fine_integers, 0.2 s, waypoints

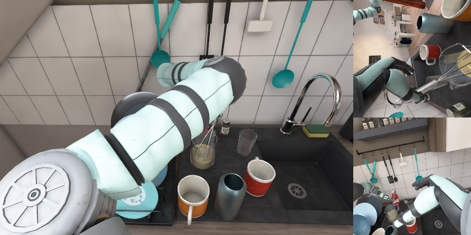R 435 -62 515, -24 82 -53, 93 35 11, 81, tips 13 -10 103, 18 89 104, 3 90 105. L 525 385 250, 62 -7 -78, 7 100 -3, 60, tips 12 -4 105, 18 -76 106, 4 -76 106. Camera 66 64 647, 53 59 -61, 73 -68 -2
43515,-6234,51465,-12226,-18779,-8116,8060,1259,-1032,10330,1784,8896,10429,338,8961,10529,52522,38512,25009,718,24668,-723,5954,1236,-384,10527,1755,-7614,10584,367,-7581,10552

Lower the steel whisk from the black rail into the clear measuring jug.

43501,-6199,51468,-12231,-18788,-8128,8060,1258,-1031,10331,1784,8896,10429,337,8960,10529,48734,38951,30751,716,24678,-702,8060,1236,1016,10327,1755,-8914,10484,367,-8981,10552
